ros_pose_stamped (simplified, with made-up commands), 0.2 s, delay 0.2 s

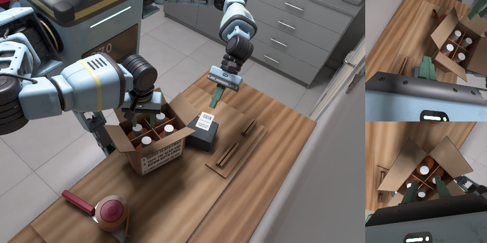R 370 -149 286, 1 0 -100, -80 -59 -1, 44. L 495 71 281, 9 -71 -70, -99 -12 -1, 0. Base. Camera 733 -505 938, -33 53 -78, 79 60 8
right_pose: {position: {x: 0.3699, y: -0.1485, z: 0.2859}, orientation: {x: -0.893, y: 0.451, z: -0.005, w: 0.002}}
right_gripper: {position: 0.0439}
left_pose: {position: {x: 0.4945, y: 0.0705, z: 0.2811}, orientation: {x: 0.689, y: -0.614, z: 0.291, w: 0.253}}
left_gripper: {position: 0.0000}
base: {forward: 0.0000, left: 0.0000, turn_left: 0.000}

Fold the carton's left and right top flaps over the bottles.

right_pose: {position: {x: 0.3689, y: -0.1467, z: 0.2863}, orientation: {x: -0.893, y: 0.450, z: -0.005, w: 0.001}}
left_pose: {position: {x: 0.4936, y: 0.0722, z: 0.2817}, orientation: {x: 0.689, y: -0.614, z: 0.292, w: 0.253}}
base: {forward: -0.0139, left: 0.0382, turn_left: -0.077}
